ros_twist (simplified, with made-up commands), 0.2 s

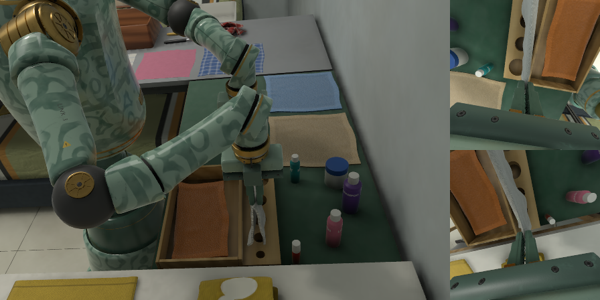R 392 -381 943, 1 1 -100, 99 -15 1, 4. L 400 -181 941, -1 0 -100, -99 16 1, 4. Base. Camera 332 -951 1537, 2 78 -63, 99 -10 -10

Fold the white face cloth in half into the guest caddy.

right_twist: {linear: {x: -0.012, y: 0.003, z: -0.059}, angular: {x: 0.00, y: 0.00, z: 0.00}}
right_gripper: {position: 0.001}
left_twist: {linear: {x: -0.011, y: 0.002, z: -0.059}, angular: {x: 0.00, y: 0.00, z: 0.00}}
left_gripper: {position: 0.001}
cmd_vel: {linear: {x: 0.000, y: 0.000}, angular: {z: 0.00}}
